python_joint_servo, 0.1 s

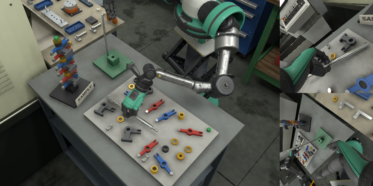R joints 1 76 29 119 121 -81 105, 404 -235 247, -2 99 -17, 40 -15 -90, 96, tips 15 -12 123, 21 106 124, 4 106 125, -13 107 122, -28 104 102. L joints 55 46 -37 99 35 -86 46, 600 278 65, 0 0 -100, -96 -27 0, 10, tips 15 -35 124, 24 -60 125, 7 -60 126, -10 -40 62, -21 -40 56. Torso joints 230. Base. Camera 918 925 1079, -31 -55 -77, -86 50 -1
right.servo_j([0.014, 1.328, 0.513, 2.080, 2.119, -1.416, 1.833])
right.gripper.move(0.096)
right.move_thumb(0.015, -0.012, 0.123)
right.move_index(0.021, 0.106, 0.124)
right.move_middle(0.004, 0.106, 0.125)
right.move_ring(-0.013, 0.107, 0.122)
right.move_little(-0.028, 0.104, 0.102)
left.servo_j([0.960, 0.803, -0.652, 1.734, 0.619, -1.499, 0.802])
left.gripper.move(0.010)
left.move_thumb(0.015, -0.035, 0.124)
left.move_index(0.024, -0.060, 0.125)
left.move_middle(0.007, -0.060, 0.126)
left.move_ring(-0.010, -0.040, 0.062)
left.move_little(-0.021, -0.040, 0.056)
torso.move(0.230)
base.move(0.000, 0.000, 0.000)

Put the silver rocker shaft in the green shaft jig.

right.servo_j([0.012, 1.326, 0.513, 2.081, 2.117, -1.417, 1.833])
left.servo_j([1.007, 0.796, -0.635, 1.737, 0.642, -1.554, 0.784])
left.gripper.move(0.000)
left.move_thumb(0.018, -0.064, 0.112)
left.move_index(0.022, -0.047, 0.120)
left.move_middle(0.006, -0.044, 0.118)
left.move_ring(-0.010, -0.040, 0.060)
left.move_little(-0.021, -0.040, 0.054)
